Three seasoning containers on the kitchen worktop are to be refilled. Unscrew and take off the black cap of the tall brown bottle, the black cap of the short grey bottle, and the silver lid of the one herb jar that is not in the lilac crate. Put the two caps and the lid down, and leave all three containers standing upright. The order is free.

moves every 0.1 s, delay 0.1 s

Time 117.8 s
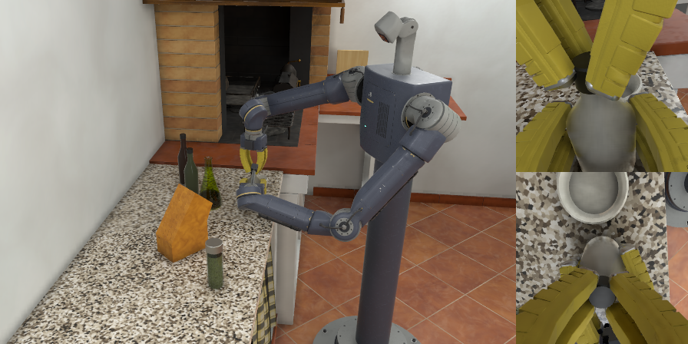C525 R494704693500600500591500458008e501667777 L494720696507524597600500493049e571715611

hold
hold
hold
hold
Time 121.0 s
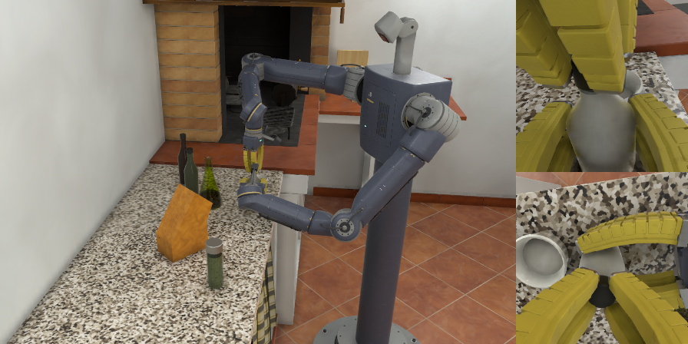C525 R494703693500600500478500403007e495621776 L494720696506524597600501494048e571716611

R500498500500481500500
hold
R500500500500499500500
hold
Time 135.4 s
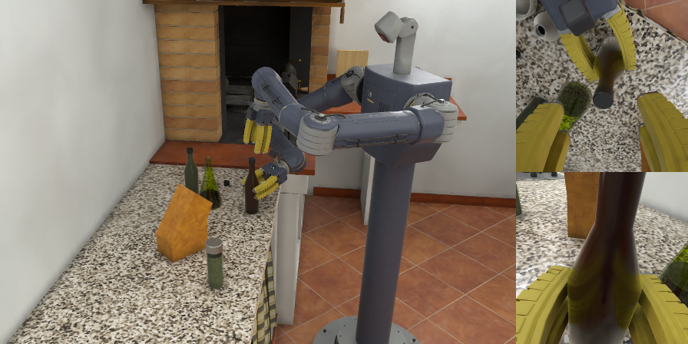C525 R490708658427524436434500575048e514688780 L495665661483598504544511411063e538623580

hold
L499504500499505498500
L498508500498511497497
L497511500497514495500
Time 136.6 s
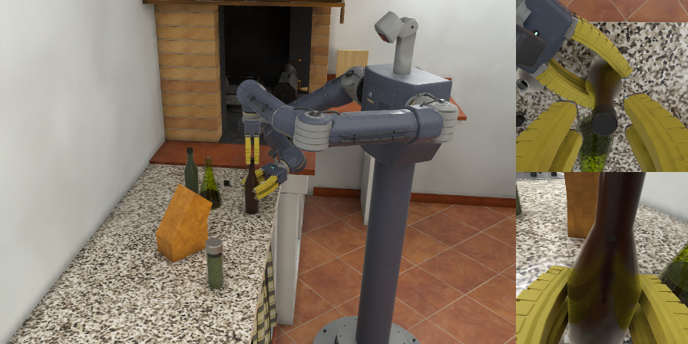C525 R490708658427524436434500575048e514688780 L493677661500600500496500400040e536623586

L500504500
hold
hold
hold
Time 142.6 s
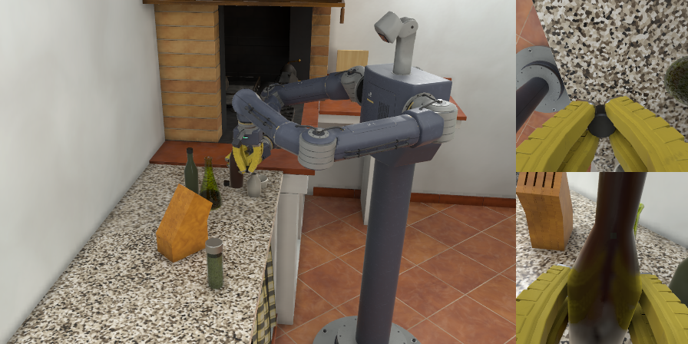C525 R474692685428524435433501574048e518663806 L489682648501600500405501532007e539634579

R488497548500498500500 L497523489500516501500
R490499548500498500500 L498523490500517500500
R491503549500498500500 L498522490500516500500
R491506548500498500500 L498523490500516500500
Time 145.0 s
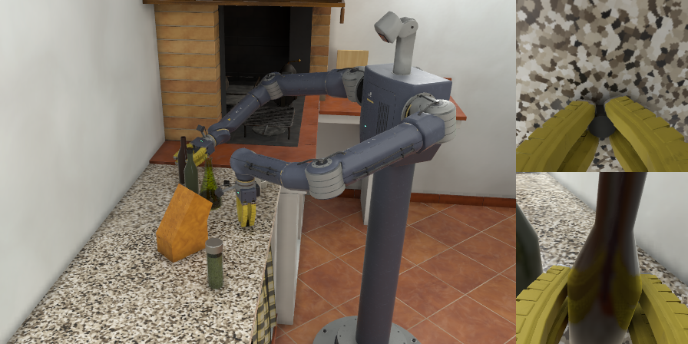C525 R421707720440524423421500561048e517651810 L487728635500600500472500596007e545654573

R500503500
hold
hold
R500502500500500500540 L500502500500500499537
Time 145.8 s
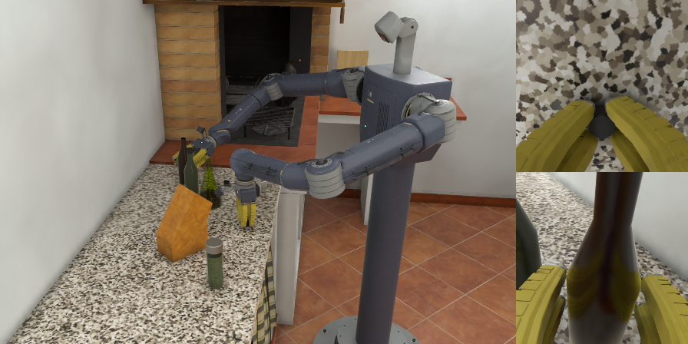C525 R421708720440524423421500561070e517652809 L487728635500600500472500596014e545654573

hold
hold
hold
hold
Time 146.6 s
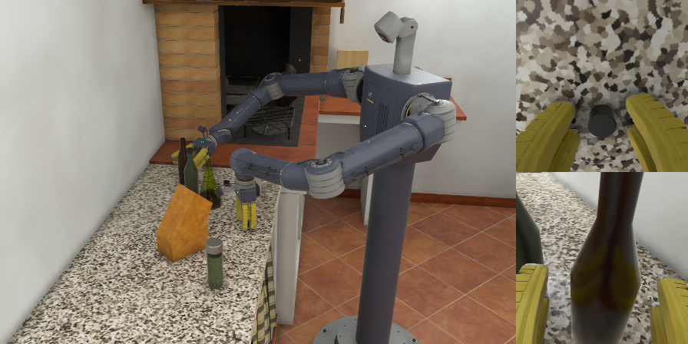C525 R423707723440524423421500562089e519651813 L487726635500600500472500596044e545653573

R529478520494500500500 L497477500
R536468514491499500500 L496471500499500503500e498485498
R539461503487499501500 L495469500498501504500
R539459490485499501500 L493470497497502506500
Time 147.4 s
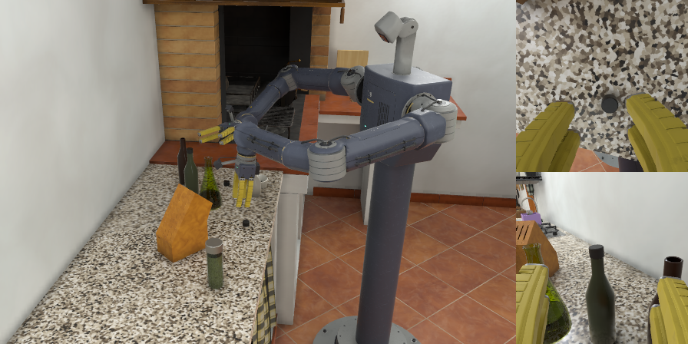C525 R454678717440496420421519558089e537647828 L482702631484599494484504599044e545636568

R530472457488499501500 L494477482494517506509
R529477453490499501500 L494478479494518505500
R527481450492499502500 L496480477494517503511
R525485449494498502500e474520472 L496481476494516502500
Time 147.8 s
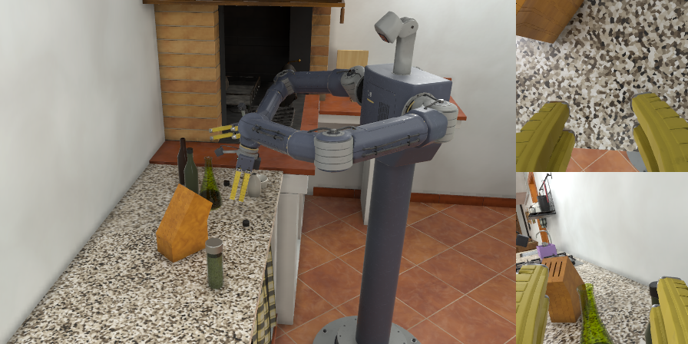C525 R465668700441484421420526555089e533651824 L480693623476597491507511599057e548629563

R523488448495498501497e471520467 L496482475494516502504
R521490446497499501500e470521462 L497484474494516501500
R520494445499499501500e469521457 L498485473494516500505
R518498444500498501500e470519453 L497485473495515500500
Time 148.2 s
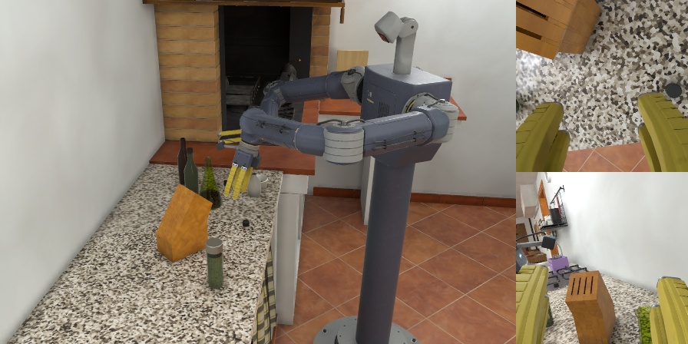C525 R474663676443478421419528552089e520661810 L478686612471595488530521593067e553621557

R516501444502498501500e471518449 L497487472496514499505
R514504443504499501500e473515447 L497488471496514498500
R512507443505499501500e475512445 L497489471496514498504
R510511443505499500500e477508444 L496489470496513498500
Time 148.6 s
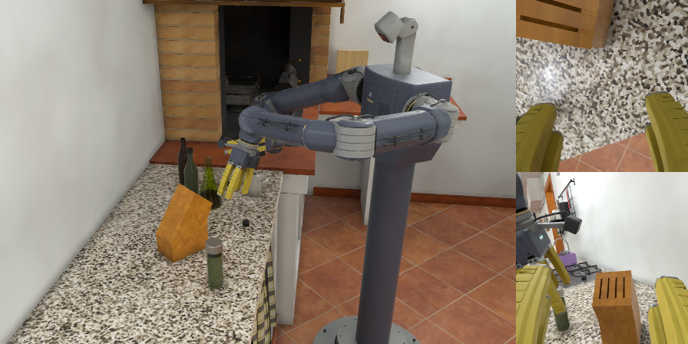C525 R481664651445480419417524551086e507669788 L477680600470595489551526582078e559615551

R509513444506498500500 L496491470496513497504
R507516445508498500500 L496492469496513496500
R504518445509499500497 L496493469497512496500
R503521445509499500500 L496494470498512496500
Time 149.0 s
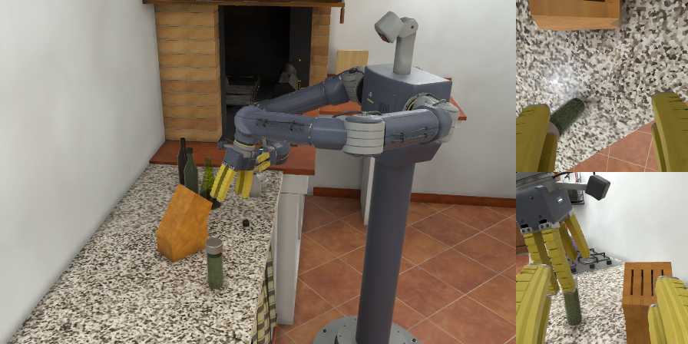C525 R484670627447488416416519551086e499672764 L475676586473596489567527569084e563612547

R501523446510499500497e491494447 L496496469498512496504
R498526448510499500497e493491448 L495497469498511497500
R496528449510498499500 L494498469498510497500
R495530451511498499500 L494500469499510496500
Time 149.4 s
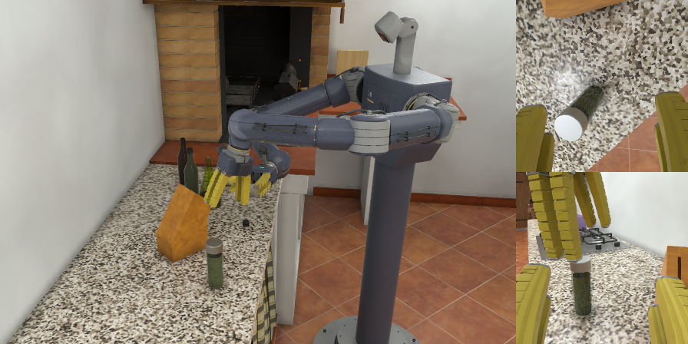C525 R484681603448499415415511552086e495671739 L473675573477597491580524555089e566610545

R493532453511499499497 L494502470499509496500
R490534453510499499500 L493505470499506496500
R488535455509499499500 L492507471500503497500
R487533461508499499500 L493510474501501498500
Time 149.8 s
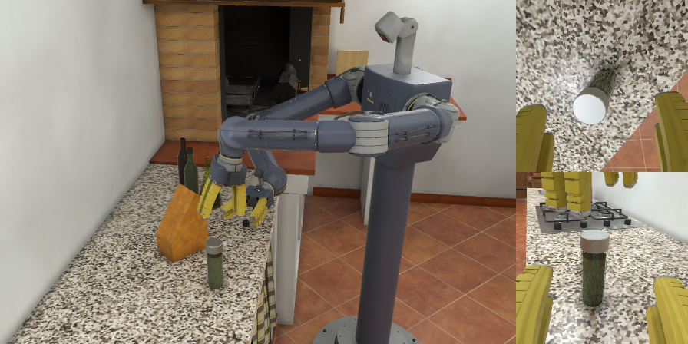C525 R480697579450514414414503551084e497669713 L469676558482598493587519545089e564612546

R488531466507499499500 L494513478500500498500
R490524476505499499500 L496513487
R492516486503499499500 L497510494
R495508494 L499505498
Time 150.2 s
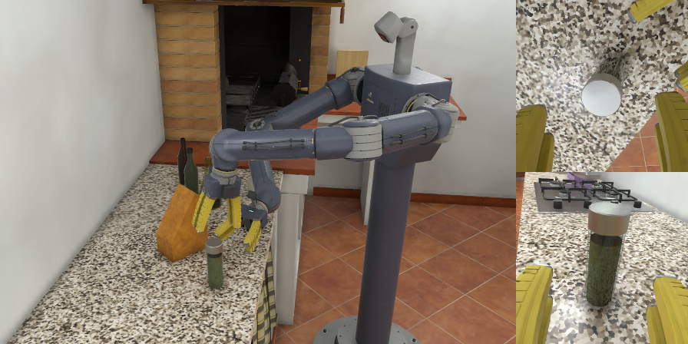C525 R476707568452520415413500549084e501669701 L467681551485599494588517545089e562615547

hold
hold
hold
R497502496 L500503499499512498500
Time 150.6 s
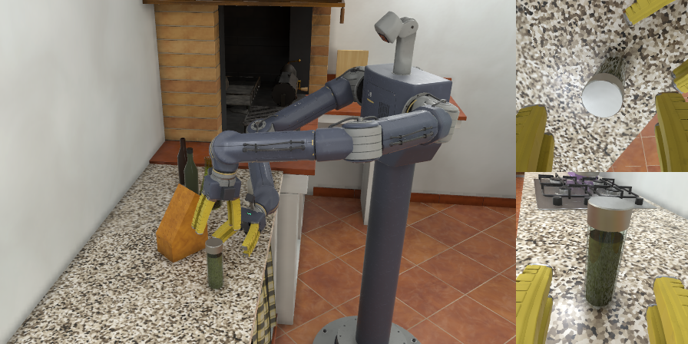C525 R475708567452521415413500549084e501669699 L467682551484598493588517545089e562615547

R494505490 L499507499498525495497
R490508485 L498512500498532493500
R487509481500501500493 L497514500499534493500
R487510479 L497515499500536493500
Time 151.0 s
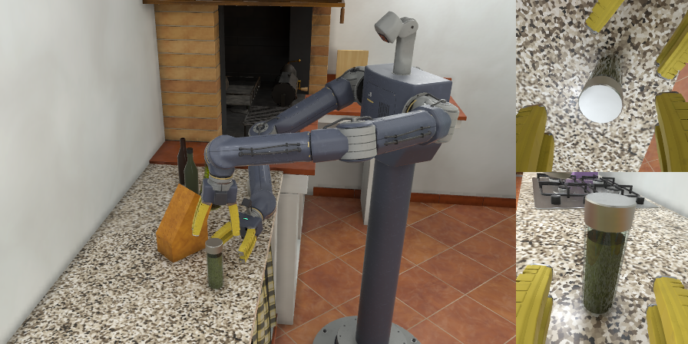C525 R472710562452521415413500549084e504670695 L467686551490599496599510509089e559617550

R488511478500500500488 L497515498501537492480
R489510481 L498515500500536494500
R490508483500500500489 L499513501500534496485
R492505486 L501509499500530498500
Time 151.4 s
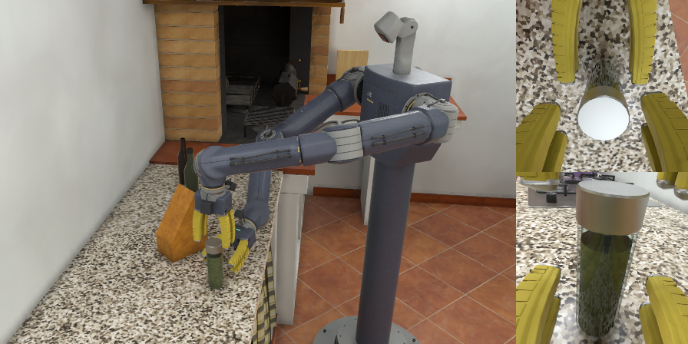C525 R467715553452521415413500549071e511673684 L466692551499600500590501455065e552621558

R494504490 L500507500500523499500
R496502493 L500505500500513500500
R498501495 L499503500
R498500498
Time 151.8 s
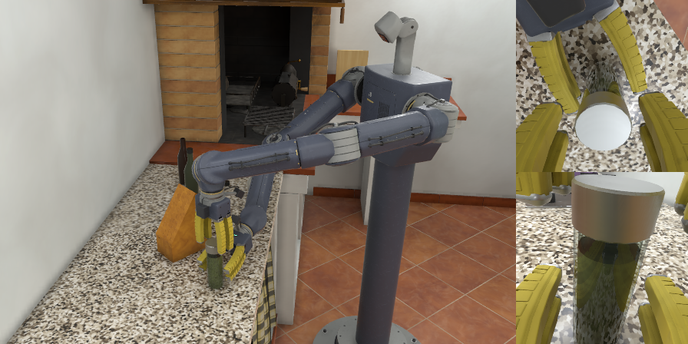C525 R464716549452521415413500549070e516675677 L466695551500600500573500432065e551623559

hold
L500500501
hold
R500500500500501500496 L500500500500500500495
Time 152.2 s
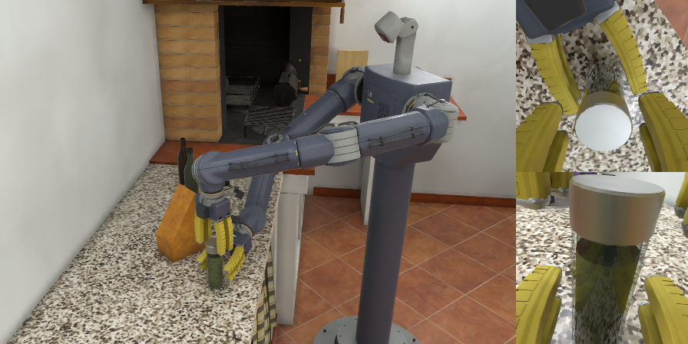C525 R464716548452521415413500549070e517675676 L466695551500600500573500432065e550623560

R501500501 L501500501
hold
R500500501 L501500501
R500500501
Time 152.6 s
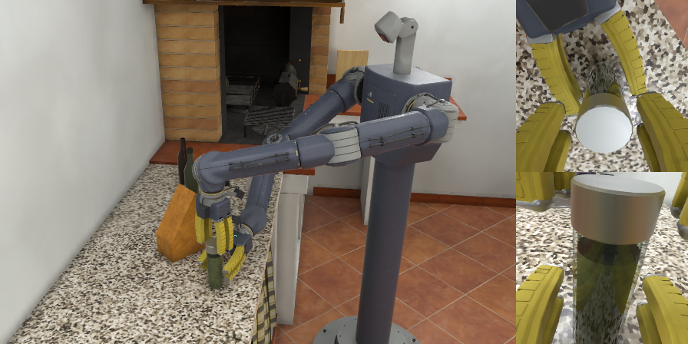C525 R464716549451521415413500550067e517674676 L466695551500600500573500432061e551623559

R500500501500500500460 L500500500500500500460
R500500500500500500460 L500500500500500500460
R500500500500500500460 L500501500500500500460
R500500500500500500460 L500501500500500500460
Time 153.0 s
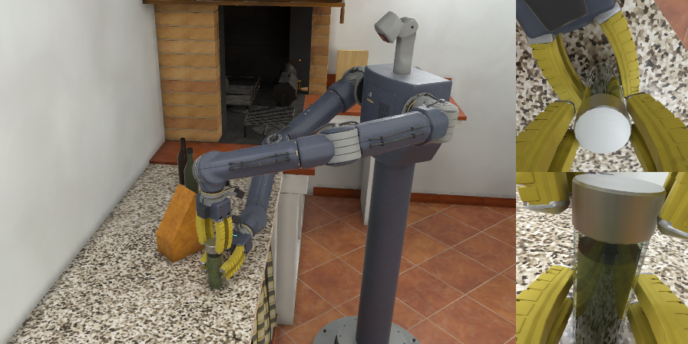C525 R464716549451521415413500550045e516674677 L466695551500600500573500432043e551623559

R500500500500499500490 L500501500500500500490
R500500500500499500490 L500502500500500500490
R500500500500500500490 L500502501500501500490
hold
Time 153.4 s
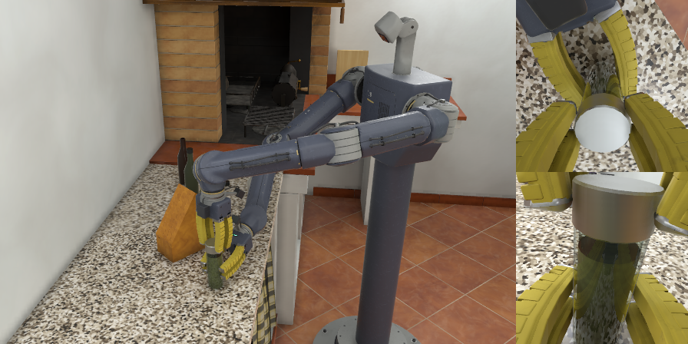C525 R464716549451521415413500550043e516674677 L466695551499600500574500432041e551623559

hold
hold
hold
hold
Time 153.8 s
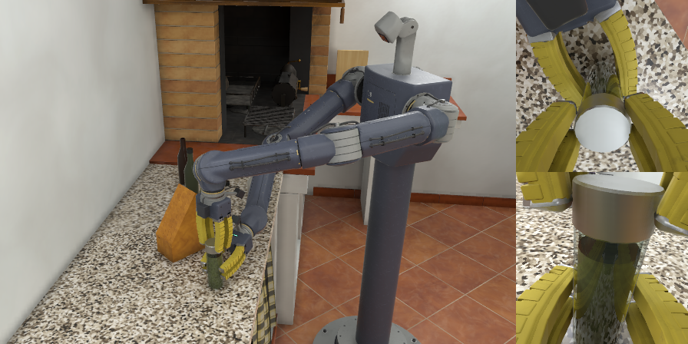C525 R464716549451521415414500550043e516675677 L466695551499600500574500432041e551623559

L500502500501489499500
L500501500501475499500
L500501500500462500500
L501501500500452500500
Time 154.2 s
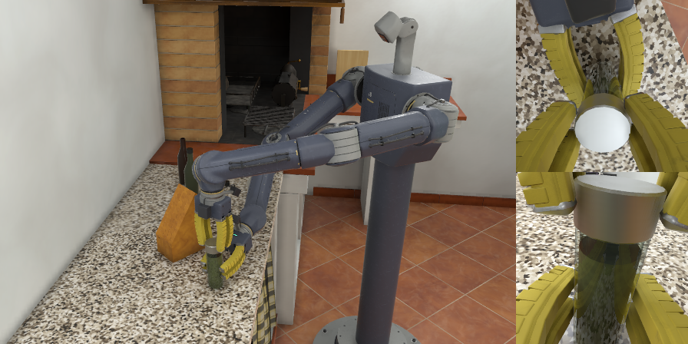C525 R465716549453521414412500548043e516674677 L466695551500600500587500451041e551623559

L501500500501448500500
L501500500501448499500
L501500500501449499500
L501500500501449499500
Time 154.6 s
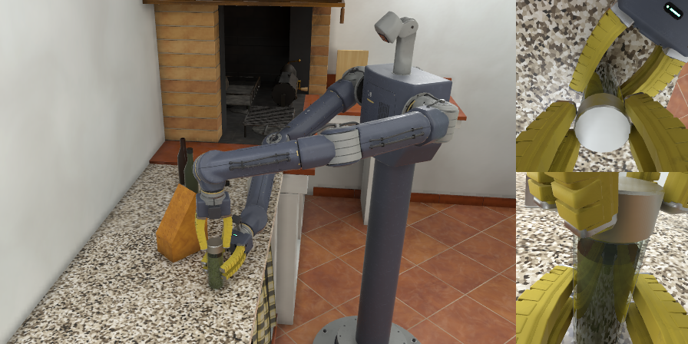C525 R465716549452521415413500549043e516674677 L466695551499600500597501526041e551623559

L501500500501449499500
L502500500501449499500
L502500501501449499500
L502500501501449499500
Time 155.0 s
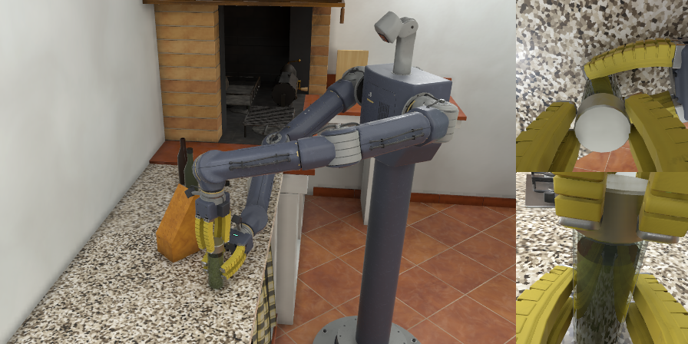C525 R465716549452521415413499549043e516674677 L466695551499600500542501591041e551624558

L502501501501449499500
L502501501501449499500
L502501502502450499500
L501501502502449499500
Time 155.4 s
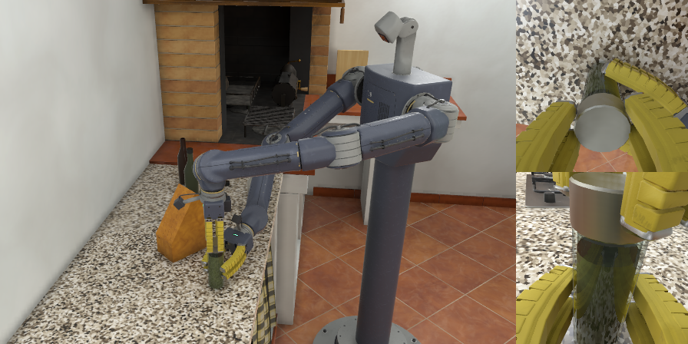C525 R465716549452520415413500549043e516674677 L466694550499600499467501595041e551625558

L501501502501449499500e500507499
L501501503501449500500
L501501502501449500500
L500501502501450500500
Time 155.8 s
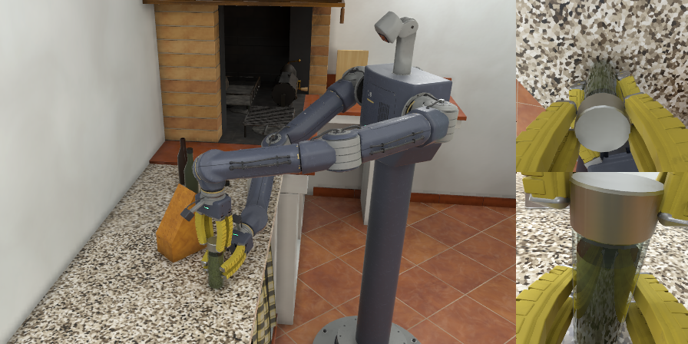C525 R465716549452520415413500550043e516675678 L466694550500600499415500553041e552627558

L500501503501450500500
L500500503501449500500
L500500502501449500500
L500500502501450499500
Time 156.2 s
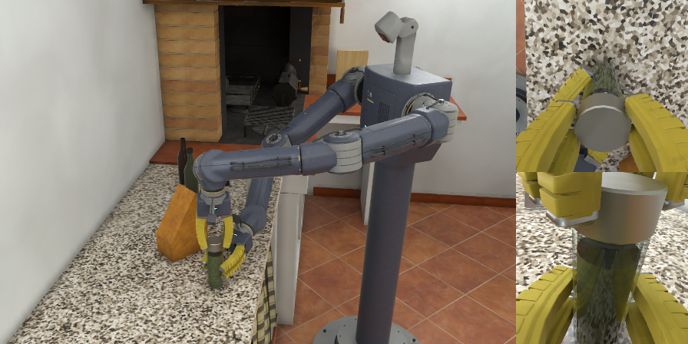C525 R464716549452520415413501550043e516675678 L466694550499600500402499478041e552628557

L500499502501450499500
L499498502501450499500
L499496502501457499500
L500495502500466499500
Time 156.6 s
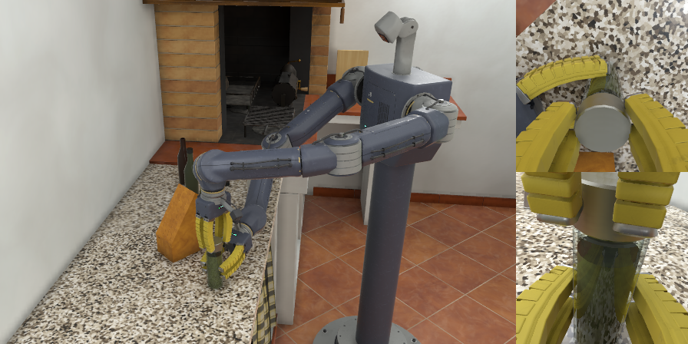C525 R464716549452521415413501550043e516674677 L466694550499600500443500418041e552629557

L499497502500481500500
hold
L500500500500499500500
hold
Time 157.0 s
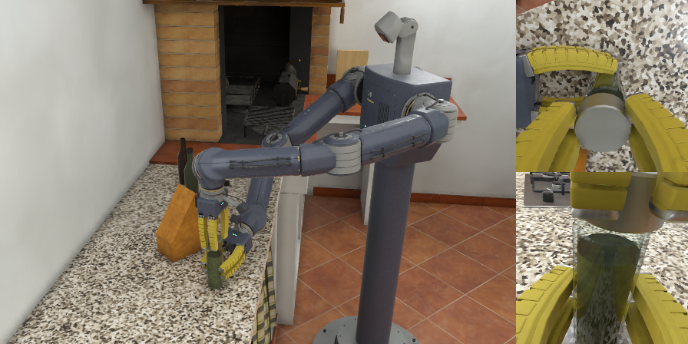C525 R464716549451521415413500550043e516674677 L466693551500600500465500406041e552629557

hold
L501495498500503500500
L503490494500506500500
L509494483500511500500
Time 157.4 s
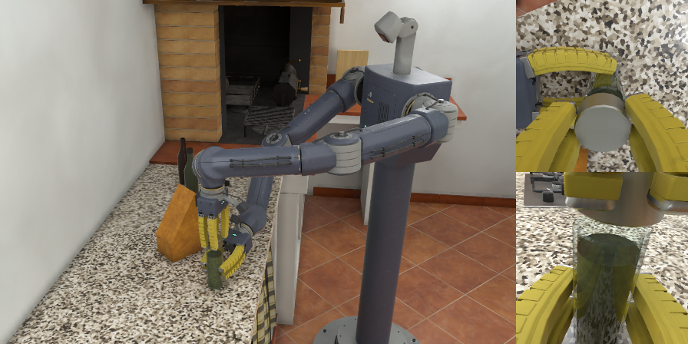C525 R464716549451521415413500550043e516674677 L466691550500600500462500407041e552628557

L514503472500517500500
L516513466501521500500
L516519466500524500500
L515525468500525500500
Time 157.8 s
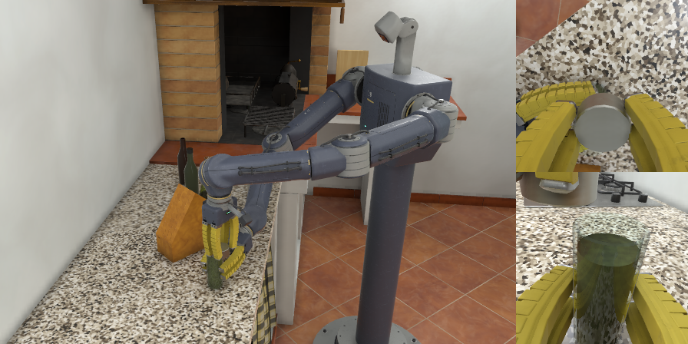C525 R464716549451521415413500550043e516674677 L472694538500600501439501421041e557628552

L514530471500525500500
L512537477499522500500
L510540483499519501500
L508540489500514501500
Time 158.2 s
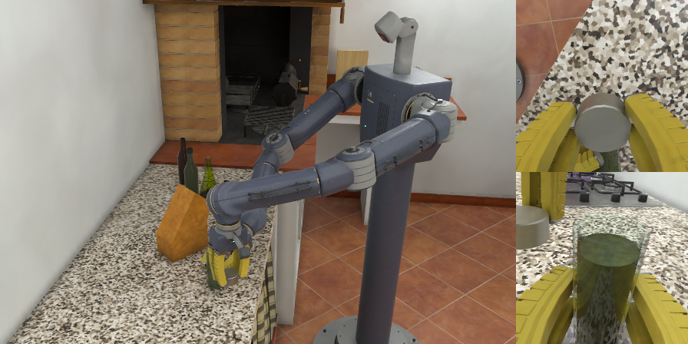C525 R464716549451521415413500550043e516674677 L478710526500600500413500450041e561638548

L505536493500509500500
L502527497499506500500
L501519499
L500513500500501501500
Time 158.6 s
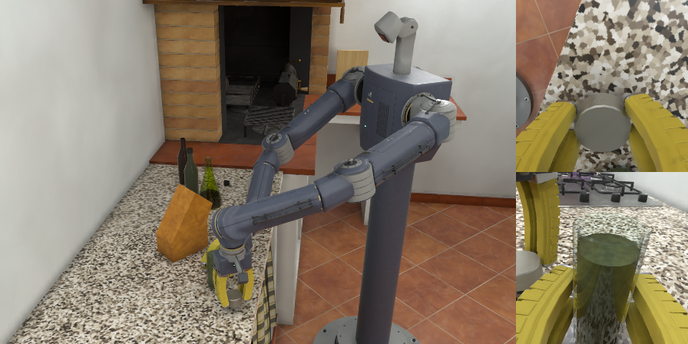C525 R464716549451521415413500550043e516674677 L480722524500600500409500459041e560644549

L499510500
L500507500
L500505500
L500503500
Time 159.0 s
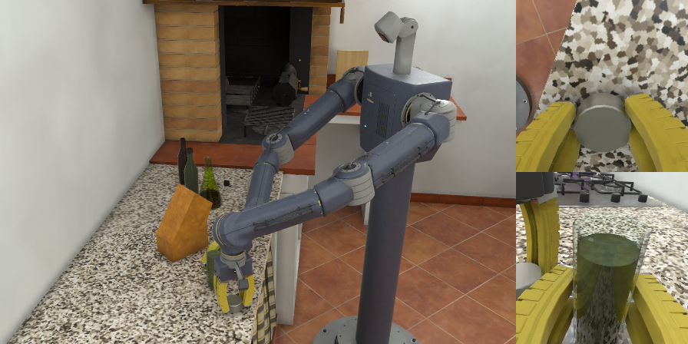C525 R464716549451521415413500550043e516674677 L480726524499600500408500460041e560647550

hold
hold
R500501500500500500540 L500502500500500499527
R500501500500500500540
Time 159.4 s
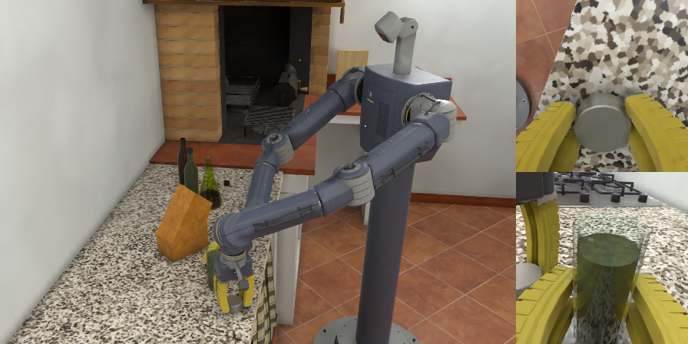C525 R464716549451521415413500550043e516674677 L480726524500600501408500460041e560648551

R500501500500500500540
R500501500500500500540
R500500500500500500531
hold
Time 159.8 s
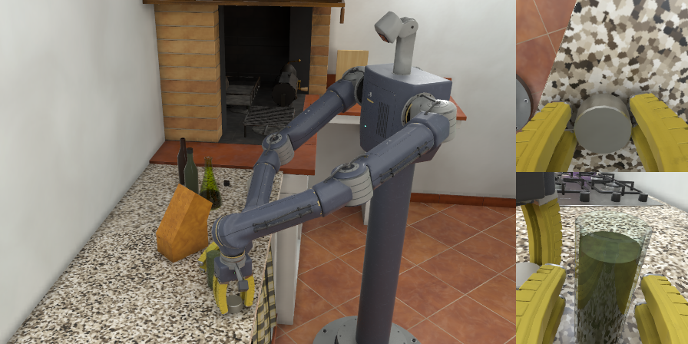C525 R464716549451521415413500550070e516674677 L480727524500600501408501460056e559648551

R500499500
hold
hold
hold
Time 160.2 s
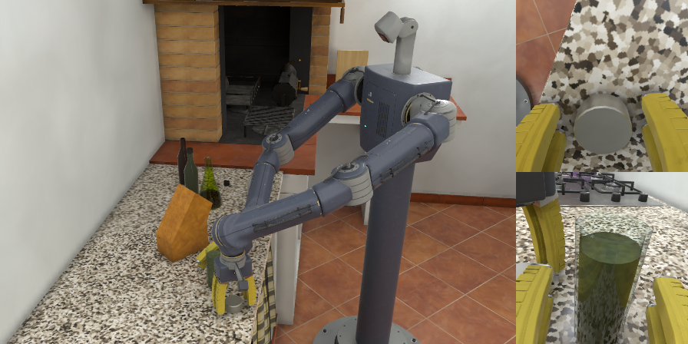C525 R464716549451521415413500550083e516674677 L480727524500600501408500460069e559648551

R503498506 L500492500
R507496513 L501482501499500501500
R512492523 L505469503498501503500
R517489529500500500510e474491537 L509462504497501504517
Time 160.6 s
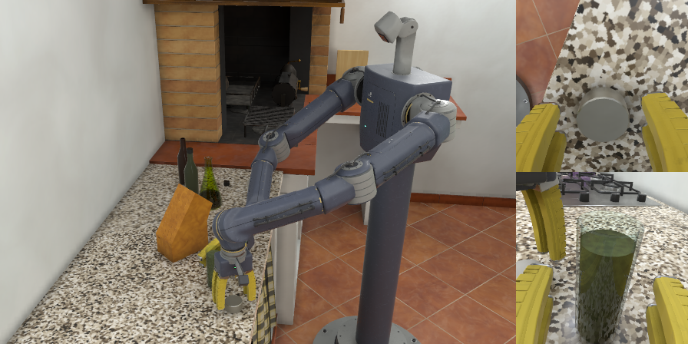C525 R467715553451521415413500550083e513673681 L480721525499600499408499460069e561645548

R518487533e475489538 L513459505495500507500
R518485532 L516462508494500509500
R518482530500499500517 L517463509493500511531
R517479529 L514464509493500513500
